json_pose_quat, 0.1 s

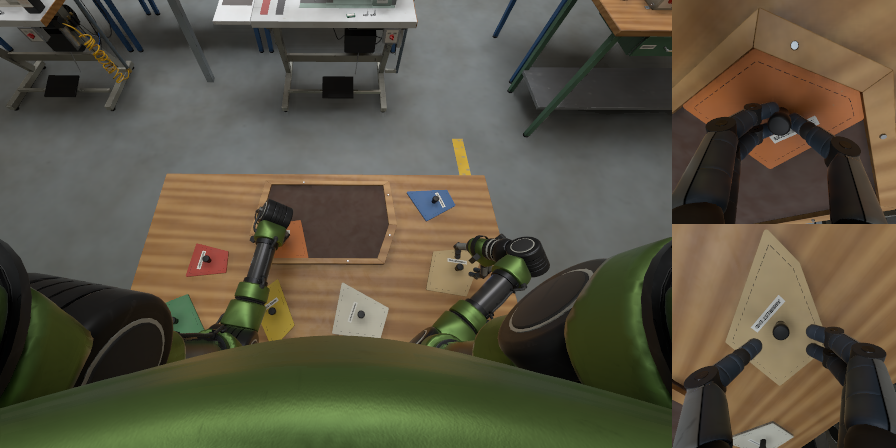R 329 -422 932, -4 -3 -100, -78 -62 5, 48, tips 0 -33 145, 12 32 146, -12 32 146. L 441 204 890, -6 -7 -100, 61 79 -9, 8, tips 0 12 145, 12 -14 147, -12 -12 146. Base. Head 0 66. Camera 92 -1 1781, 41 0 -91, 0 -100 0
{"right": {"position": [0.329, -0.422, 0.932], "rotation": [0.023, 0.900, -0.435, -0.011], "gripper": 0.048, "thumb": [0.000, -0.033, 0.145], "index": [0.012, 0.032, 0.146], "middle": [-0.012, 0.032, 0.146]}, "left": {"position": [0.441, 0.204, 0.890], "rotation": [0.017, -0.321, -0.946, 0.042], "gripper": 0.008, "thumb": [0.000, 0.012, 0.145], "index": [0.012, -0.014, 0.147], "middle": [-0.012, -0.012, 0.146]}, "base": [0.000, 0.000, 0.000], "head": [0.001, 1.151]}

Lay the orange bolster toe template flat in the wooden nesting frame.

{"right": {"position": [0.331, -0.418, 0.914], "gripper": 0.039, "thumb": [0.000, -0.028, 0.145], "index": [0.012, 0.027, 0.146], "middle": [-0.012, 0.027, 0.146]}, "left": {"position": [0.440, 0.204, 0.889], "rotation": [0.017, -0.321, -0.946, 0.044], "gripper": 0.000, "thumb": [0.000, 0.010, 0.144], "index": [0.012, -0.011, 0.146], "middle": [-0.012, -0.011, 0.145]}, "head": [0.004, 1.152]}
